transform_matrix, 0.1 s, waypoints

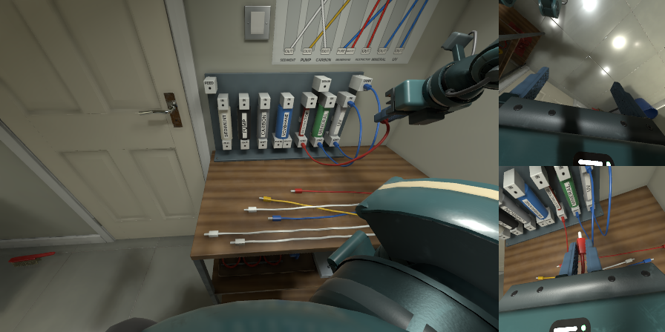R 243 -542 303, 60 -44 -67, -59 -81 0, 15. L 301 378 209, 0 0 -100, 1 100 0, 110. Base. Head -34 38. Camera 101 -48 459, 65 -44 -61, -56 -83 0
right matrix: 0.538 -0.588 0.604 0.243 -0.395 -0.809 -0.436 -0.542 0.745 -0.004 -0.667 0.303; gripper: 0.015
left matrix: -1.000 0.007 0.001 0.301 0.007 1.000 -0.005 0.378 -0.001 -0.005 -1.000 0.209; gripper: 0.110
base: 0.000 0.000 0.000
head: -0.592 0.662

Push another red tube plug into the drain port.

right matrix: 0.551 -0.550 0.627 0.257 -0.376 -0.835 -0.402 -0.526 0.745 -0.014 -0.667 0.318; gripper: 0.000
left matrix: -1.000 -0.002 0.000 0.301 -0.002 1.000 -0.002 0.379 0.000 -0.002 -1.000 0.210
head: -0.579 0.657
